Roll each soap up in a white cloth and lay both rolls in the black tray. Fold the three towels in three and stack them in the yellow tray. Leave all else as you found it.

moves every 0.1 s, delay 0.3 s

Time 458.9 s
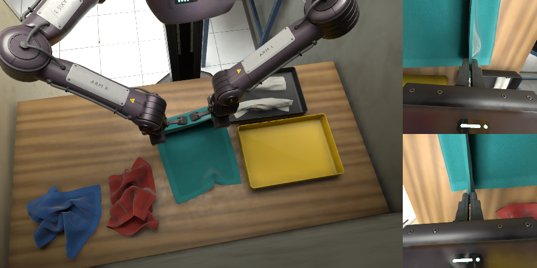C571 R475733332495597523525523406002e422623335 L526733346494597522476477594003e579617361

R505517490504500501500e518519495 L505517490504500501500e492526498
R504517491503500501500e516520497 L505517491503500501500e492525498
R503515492503500501500 L503515492503500501500
R503512494 L503513494
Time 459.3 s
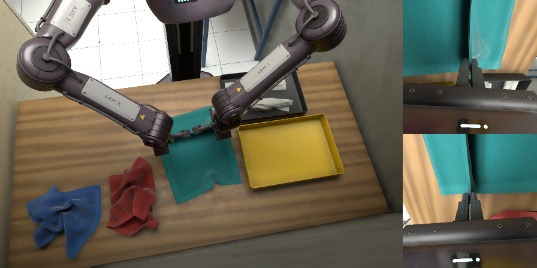C571 R477741326493596528524529407002e430629332 L527740340493596529476471593003e576627360

R502508497501500500500 L503509496501500500500
R502505499501500500500 L502505499e495509500
R501502500 Le498508500
L501500501
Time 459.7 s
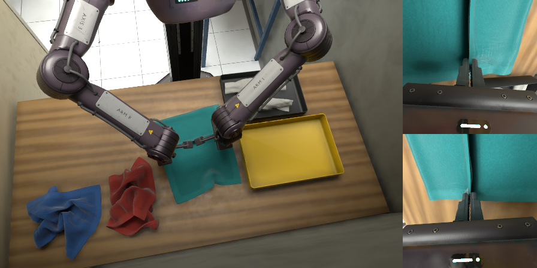C571 R478747323492594532524533409002e435634331 L529747336492594532476467591003e573633359

hold
hold
R500499501500500501518 L501500501501500500517
hold
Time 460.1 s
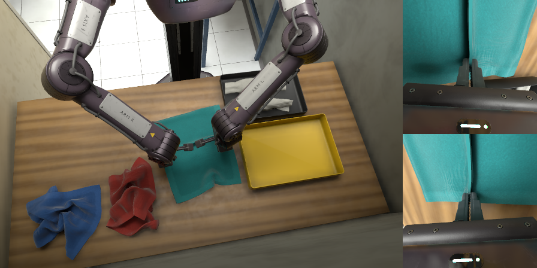C571 R478748322492594533524534409002e436634331 L529748336492594533476466591003e573635360

R501499501
hold
hold
hold
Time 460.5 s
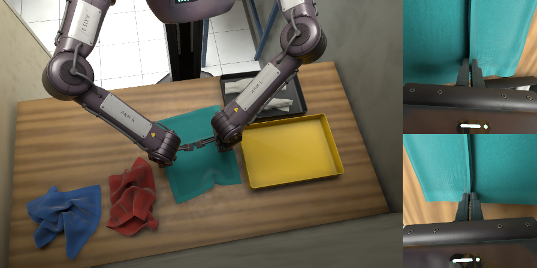C571 R478748322491594533524534409005e437634331 L529748336492594534476466591009e572635359

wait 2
R501498500 L501498500499500501500
R501496498 L501496498
R503493494499500499500 L503493495499499500500
R504490491498500499500 L504489491498499499500
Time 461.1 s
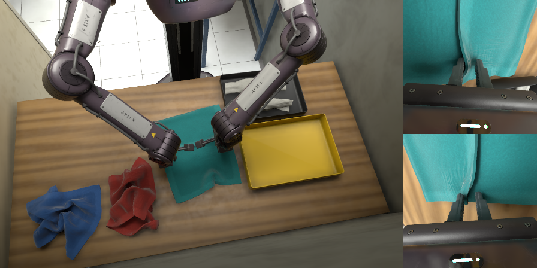C571 R478748322491594533524534409020e437634331 L529748336492594533477466591020e573635359

R505485489496500499500 L505484488496500499500
R506481488495500499500 L505481487494500499500
R507479488494500498500 L506480487493500499500
R508481489494500498500 L505481489494500499500
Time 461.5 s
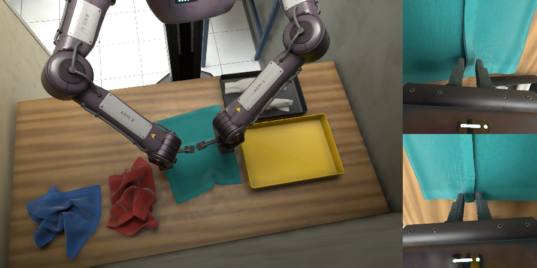C571 R480744318493595530524531408020e436632331 L530744332492595530476469592020e574632359

R506486492495500499500 L504486492495500499500
R503491496497500500500 L502491496497500499500
R501495498 L501496499
hold
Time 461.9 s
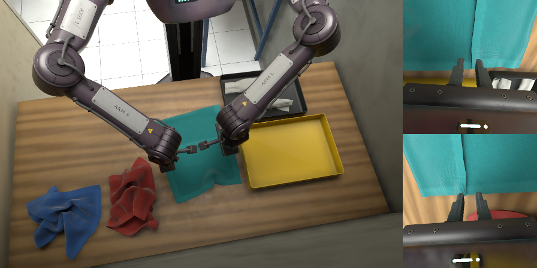C571 R483737313495597522525523406020e434628331 L532736326493597522475477594020e577627360

hold
L501499502
R501499501499500500518 L501498501499500500518
R503497498498500499500 L502497498498500500500
R505494494498500499500 L504494494498501499500
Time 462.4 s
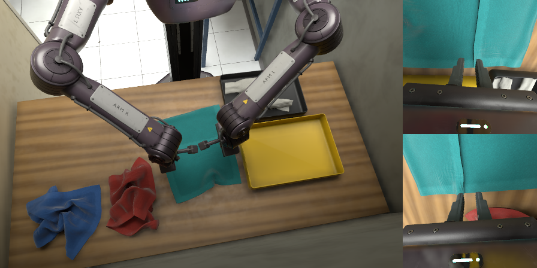C571 R483735312495598521525522406020e434626331 L532735325494598520475479595020e577625360

R509489487496499499500 L506489486496501498500
R512484479493499498500 L508485480494501498500
R515480473492499498500 L511481475492501498500e496485500
R517479471491499498500 L512479471491502498500e495485500
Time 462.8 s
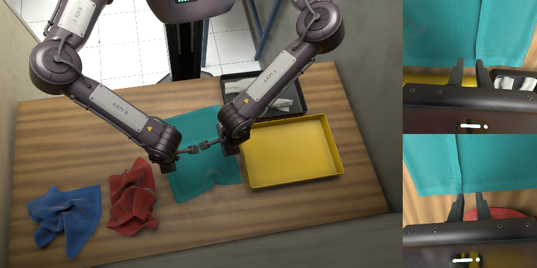C571 R484734309496598518525519405024e435625331 L533733323495598518476482595035e577623360

R518480469492498498500e517490498 L512480470492502498500
R518483468493497498500e522492498 L513483470493502498500
R516487469495498498500 L512487471495502499500
R513492474497498499500 L510492475497501499500
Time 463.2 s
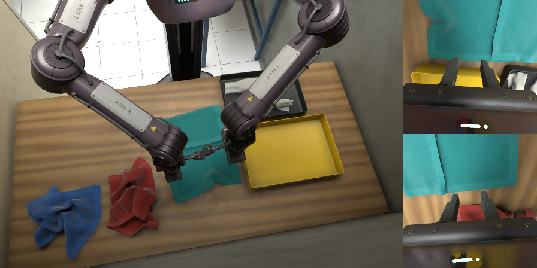C571 R491725296499600506527506404038e439620331 L537725310498600506478494597038e576617360

R509495481 L507495483e489511496
R506497490500499500500 L504497491500501500500
R503498496500499500500 L502499497
hold
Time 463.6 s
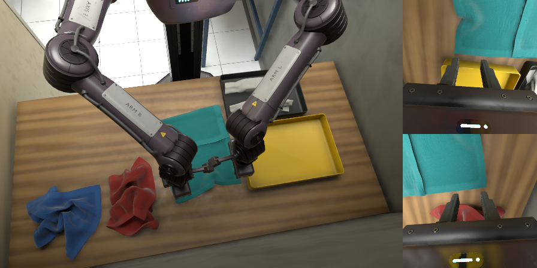C571 R497721284500600500531500405038e445619330 L541721299500600500479500598038e573617360

hold
hold
hold
hold
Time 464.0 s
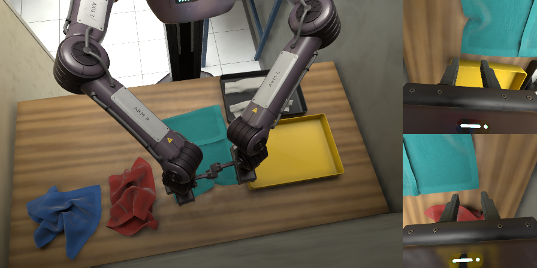C571 R498720281500600500532500405038e449620330 L542720296500600500480500598038e571619359

L501499502
R499499502
hold
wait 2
R500501502e504505500 L500501502e497506499
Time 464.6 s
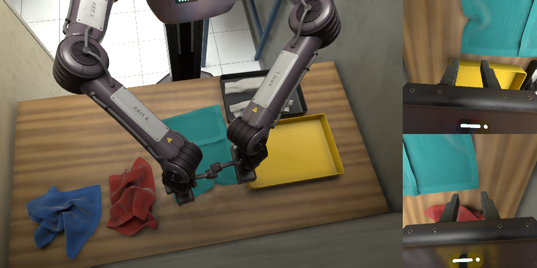C571 R498720281500600500532500405038e449620330 L542720296500600500480500598038e571619359

R500507502e504510500 L500507502e497511499
R500515502e504518500 L501514502e497518499
R500521502e505523500 L501521502e496524499
R500526502e505527500 L500526501e496528499
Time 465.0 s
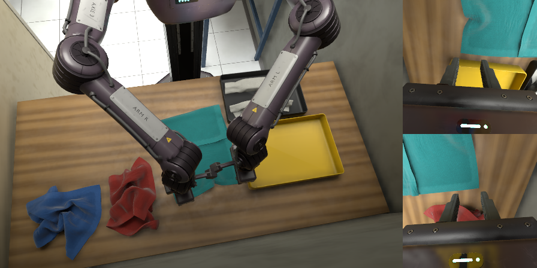C571 R498722281501600500532500405038e449621330 L542722296500600500480500598038e572620359

R500526501e505528500 L500527501e496529499
R500523501e505526500 L501523502e497527499
R500519502e504524500 L501520502e497524499
R500520502e504524500 L500520502e497524499
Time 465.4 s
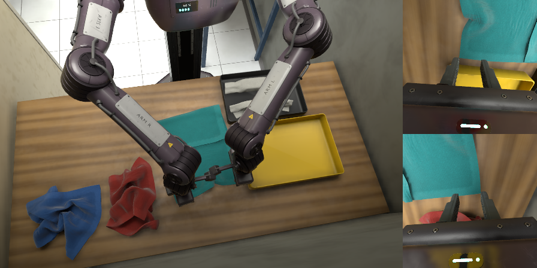C571 R498733281500600500532500405038e449632330 L542733296500600500480500598038e571631359

R500520501e504524500 L500520502e497524499
R500516501e504521500 L500516502e497522499
R500509501e503514500 L501509501e498515500
R500502502
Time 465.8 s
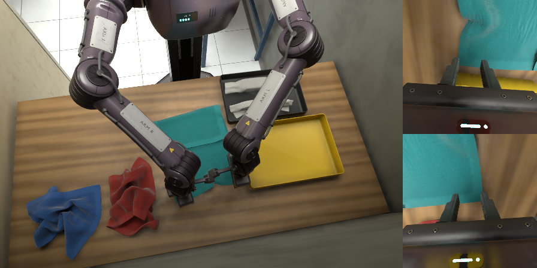C571 R498743281501600500532500405038e449642330 L542743296500600500480500598038e571641359

hold
hold
hold
hold
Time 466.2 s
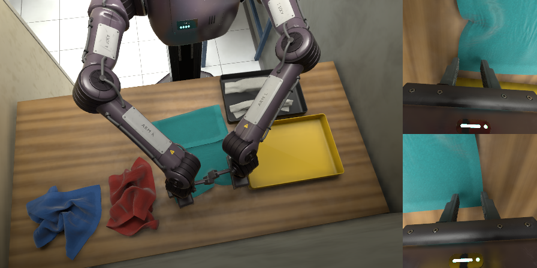C571 R498745281500600500532500405038e449645330 L542745296500600500480500598038e572644359

R500502501 L500502501
R500504501 L500504501
R501506500 L500506501
R501508500 L500509500500501500500
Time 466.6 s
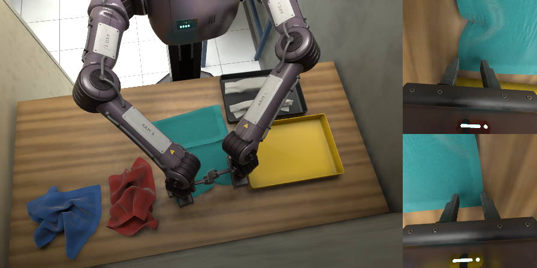C571 R498746281500600500532500405038e449645330 L542745296500600500480500598038e571644359

R500509500 L501510500
R500509500 L501509501
R501506501 L500506501e495512498
R500503502 L500503502e497512498
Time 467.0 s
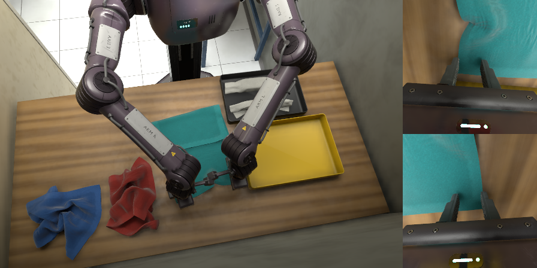C571 R498749280500600500532500405038e450647330 L542749295500600500481500598038e570647359

L501501502
hold
hold
R500500501
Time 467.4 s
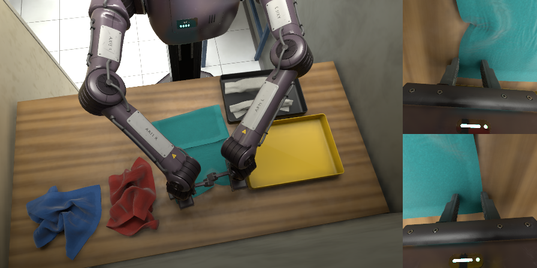C571 R498751280501600500532500405038e451648330 L542751295500600500481500598038e570650358

L501500502
R500501501 L501501502
R500502501 L500502502
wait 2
R500502501500500500497 L500502502500500500497
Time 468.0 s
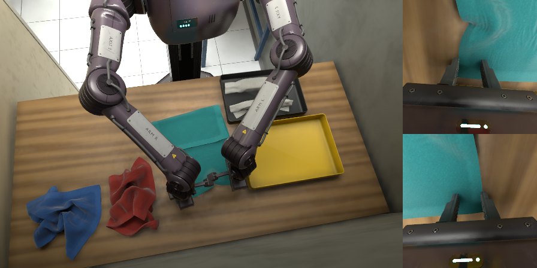C571 R498751280500600500532500405038e451648330 L542751295500600500481500598038e570650358

hold
hold
hold
R500502501500500500497 L501502501500500500497
hold
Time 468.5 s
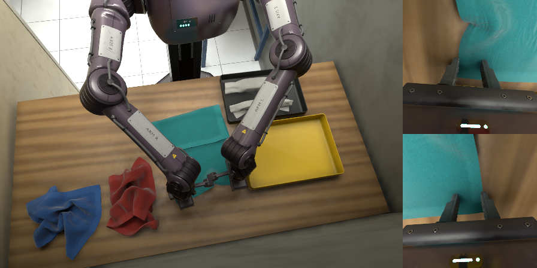C571 R498751280500600500532500405036e452649330 L542751295500600500481500598036e569650358

R500503502499500501497 L501502502500500500497
hold
R500502502500500500497 L501503501500500500497
hold
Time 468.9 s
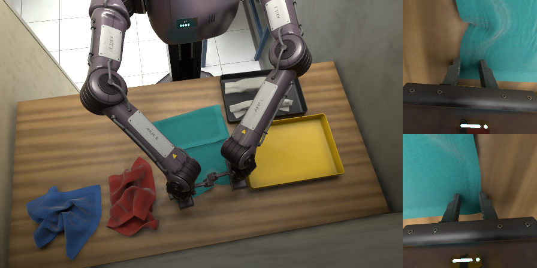C571 R498752280500600500532500405030e452649330 L542751295500600500481500598030e569651358

R500502501500500500497 L500502501499500500497
hold
R500503501500499500497 L501502502500500500497
hold
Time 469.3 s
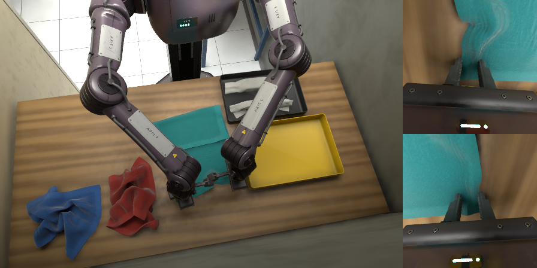C571 R498751280500600500532500405026e452649330 L542752295500600500481500598025e569651358

R500502501500500500497 L501503501500500500497
hold
R500502501500500500497 L500502501500501500497
hold
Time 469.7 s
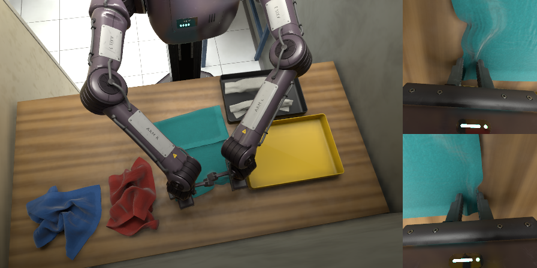C571 R498751280500600500532500405022e452649330 L542751295500600500481500598021e569651358

R501502501499500500497 L501503501499500500497
hold
R501502501500500500497 L501502502500500500497
hold
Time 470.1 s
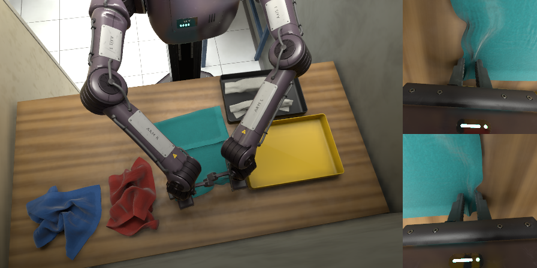C571 R498751280500600500532500405017e452649330 L542751295500600500482500598017e569651358

R500502501500500500497 L501502501500500500497
hold
R500502501500500500497 L500502502500500500497
hold
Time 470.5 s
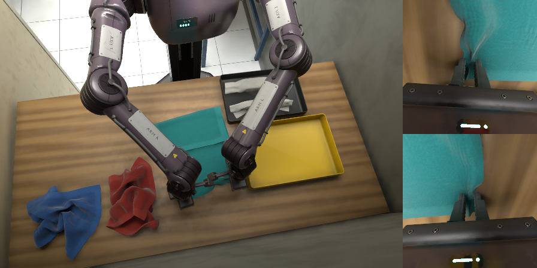C571 R498751280500600500532500405012e452649330 L542751295500600500482500598013e569651358

R500502501500500500497
hold
hold
hold
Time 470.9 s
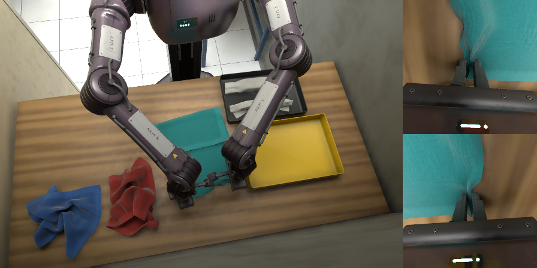C571 R498751280500600500532500405006e452649330 L542751295500600500482500598012e569651358

hold
L501503502
hold
hold
L500502502
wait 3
R500503501500499500490 L501502502500500500494
L501502502500500500494
L500502501500500500494
hold
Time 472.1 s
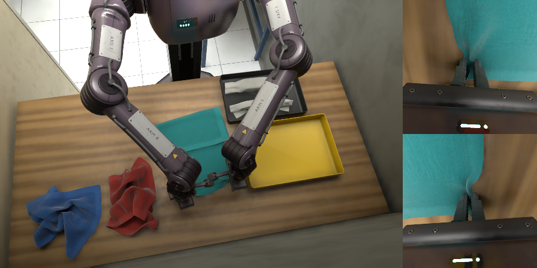C571 R498751280500600500531500405006e452649330 L542751295500600500482500598012e569651358

hold
hold
hold
R499499502499500500500 L500499503499499499490
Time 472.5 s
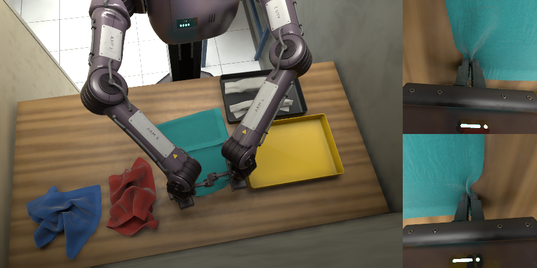C571 R498751280500600500532500405004e452649330 L542751295500600500482500598005e569651358

R498496502498500499500 L500495503
R495489503497501499500 L500489504498498500500
R493481504497501499500 L500482506497497499500
R492476507496500499500 L500477510496496499500
R491475509495501499500 L500474512495496499500
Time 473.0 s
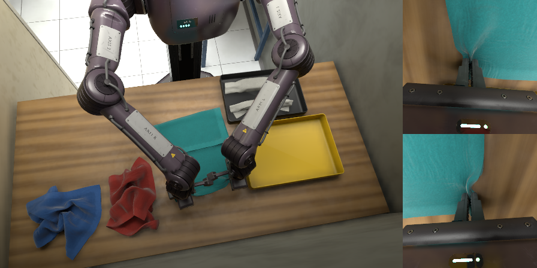C571 R497750280501600498531497405004e448647330 L542749295500600498480502598004e572648359

R491475511496501499500 L499475514495496499500
R490477512496500499500 L499477515496497499500
R489479514495500499500 L499479517496497498500
R489480516495501499500 L498480519496497498500
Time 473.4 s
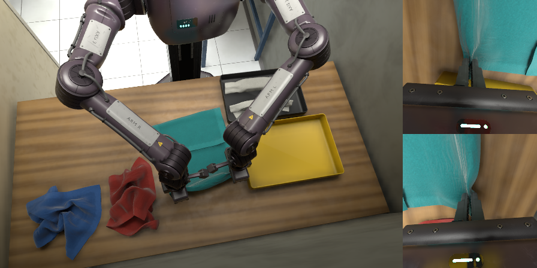C571 R494740283502600492531492405004e440642331 L541740299502600492475508597004e579643361

R488482519495501500500e481488508 L498482522496498498500e511486508
R488485520495501500500 L499484523496498498500e511487508
R489487522496501500500 L499486525496498498500e510491507
R488488522496501501500 L498489526496499498500e508493506
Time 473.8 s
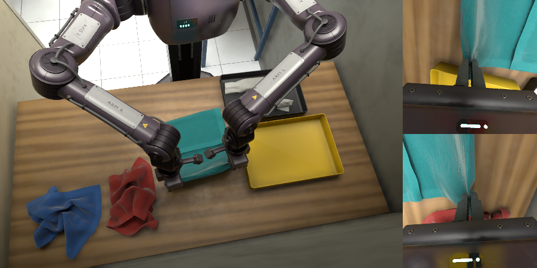C571 R490730291506599484530483406004e425635336 L539730307503599484472516595004e587634365

R488491523495501501500 L498491526496499497500e506494505
R488493524495501501500 L499493527496499497500e505494505
R488496525495501501500 L498496528497499497500e503496503
R488498525495501501500 L498499528497499497500e502496502
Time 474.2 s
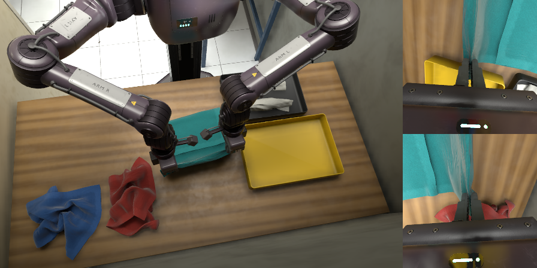C571 R487724301508597478529476407004e416632340 L536724318505597477471523593004e592630369

R488501525496500500500 L498501528496499497500e500496501
R489503525496500500500 L498503529496499497500
R489505524495501501500 L498505528496500497500
R489508524495501501500 L498508527497500497500e489494496
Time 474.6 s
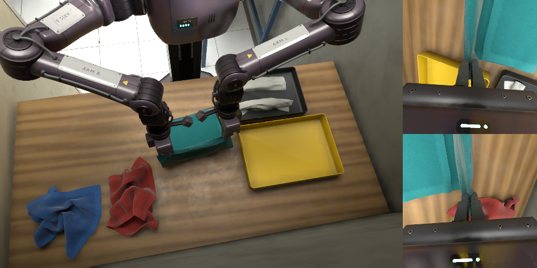C571 R484723312510595471529470409004e409632345 L533723329506595470471530591004e593628370

R489511523495501501500 L499511527497499497500e482489495
R489512522495501501500 L499512527496499497500e481495493
R489514521495501501500 L499515525496499497500e481504490
R490517520494501501500 L499517523496499497500e475502489
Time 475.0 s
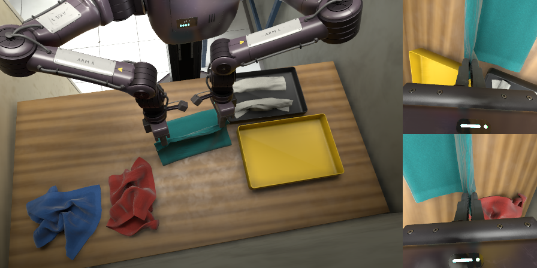C571 R481726323511593465528463412004e405635347 L530726340508593464471537589004e589626369

R491520518494501501500e500517497 L500520521496500497500e468499490
R492521516495501500500e497525498 L501522520496500496500e466505489
R493523513495501500500e495528500 L502523517496499496500e468514488
R493524511494500501500e494530503 L502524514496499497500
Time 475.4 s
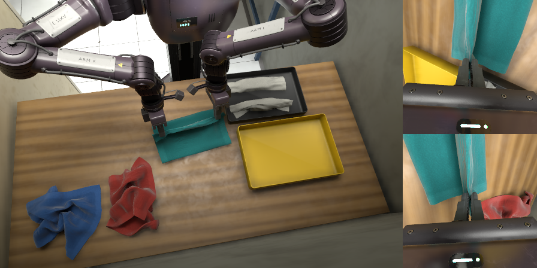C571 R479732331512590459528457414004e404637347 L528731348509590458471543586004e581626366

R494523508494500501500e491527506 L503524511496500497500
R495521505495501501500e488523510 L504521509496500497500
R495516502497501501500e491514509 L504515507497499497500
R495510501498501501500 L504510504
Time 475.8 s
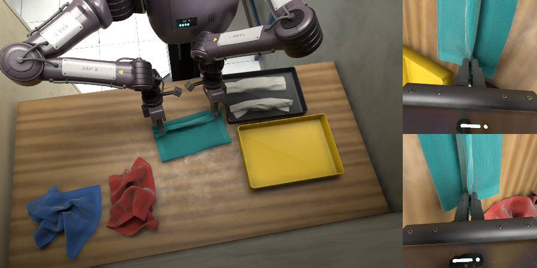C571 R477742337514586451527449418004e400652348 L526743354511587451473550582004e565633360

hold
R496503499 L506502502
hold
hold
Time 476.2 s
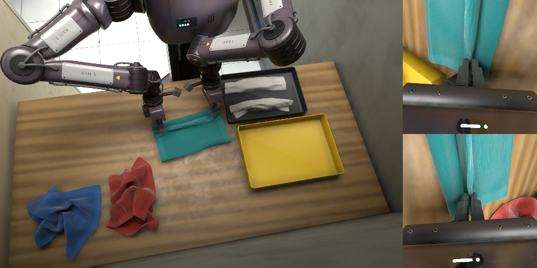C571 R477747339515585449526447419004e398655351 L526747355512585448473553581004e560637359

R496502499 L504501503
hold
R497501499 L504500502
R498501500 L503499502
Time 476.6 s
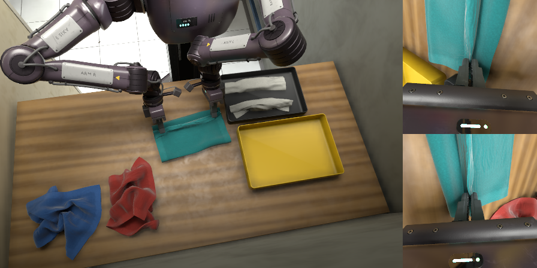C571 R477747339515585449526447419004e397655351 L526747355512585448473553581004e560637359

R499501500 L502499502
R499500500 L501500502
L501500502
R499501501499500501500
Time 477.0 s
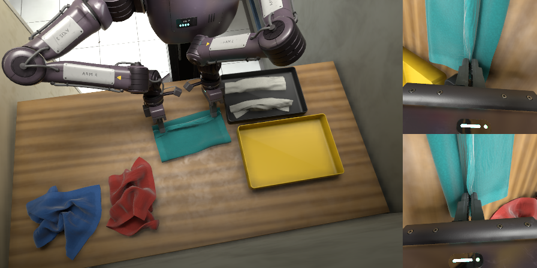C571 R477747339515585449526447419004e398656350 L526746356513585449473553581004e560637359

hold
hold
hold
R501499501500500500500 L501499501500500500500
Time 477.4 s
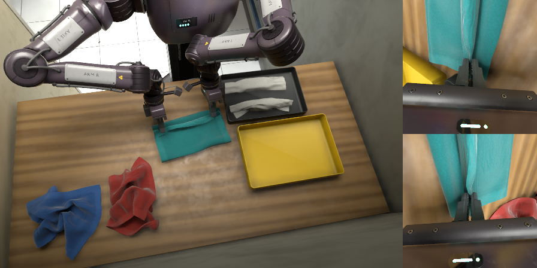C571 R478746339515584449526447420004e399656349 L525746356513585449473553581004e559637359

hold
L501500501
hold
R501499501500500500500 L500499501500500500500
hold
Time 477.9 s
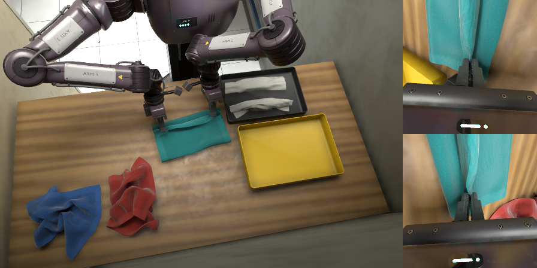C571 R478746339515584449526446419004e399656350 L525746356513585449473552581004e559637359

hold
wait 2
R500500501500500500526 L501500501500500500526
hold
hold
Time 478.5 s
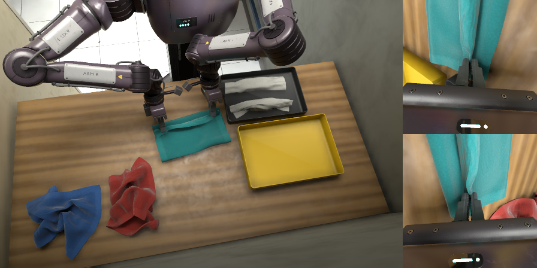C571 R478746339515585449526447419004e399656350 L525746356512585449473552581004e559636359

hold
hold
hold
hold
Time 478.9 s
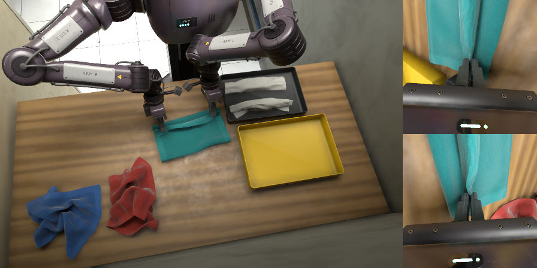C571 R478746339516585449525447419005e399656350 L525746356512585449473552581007e560636359

hold
hold
hold
hold
hold
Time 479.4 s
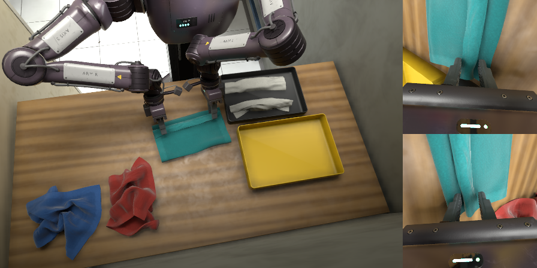C571 R478746339516585449525447419030e399656350 L525746356512585449473552581030e560636359

L500500501499500499500
hold
L501499501500500499500
L501499501
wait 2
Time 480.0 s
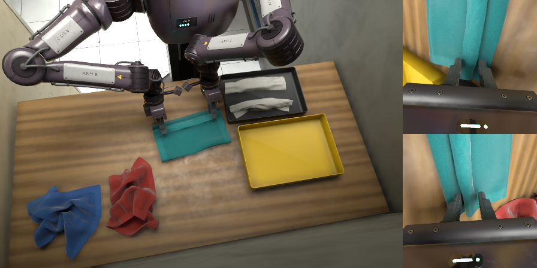C571 R478746339516585449525447419030e399656350 L525746356514585449474553581030e558637359

R499500501500500502500 L501500502
R498500500500501503500 L502500502501500501500
R499498501501501503500 L502497502502500501500
R500495502502500502500 L500494502503500501500
R501493503503500502500 L498493503503500501500
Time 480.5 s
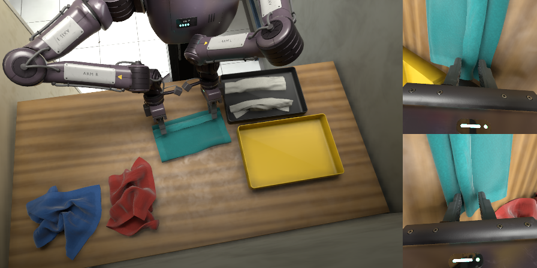C571 R478746339515585449526447419030e400656349 L525746356514585449474553581030e558637359

R500493503503501502500 L498493503503500501500
R500495503502500502500 L499495502
R500496502501500502500 L501497501501500501500
hold
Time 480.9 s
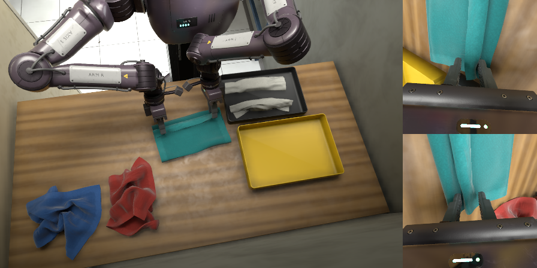C571 R477744340511587452527451417030e405656345 L525744356512587453473549583030e563634360

hold
R501499501
L500499502
R501499501500500500470 L500499502500500500470
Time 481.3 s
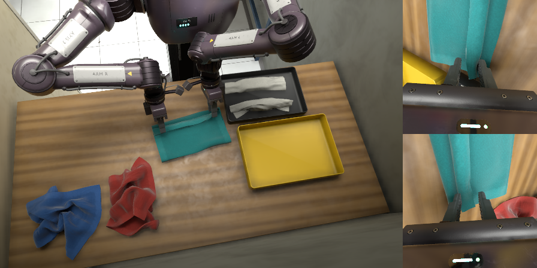C571 R477743340509588454528453416030e407655343 L525743356511588454472547584030e565634360

R502499500502500500500 L500500500501500500500
R504499500504500501500 L499500497503500501500
R507499498507500502500 L498499495507500502500
R510500496510500502500 L498499492511500503500
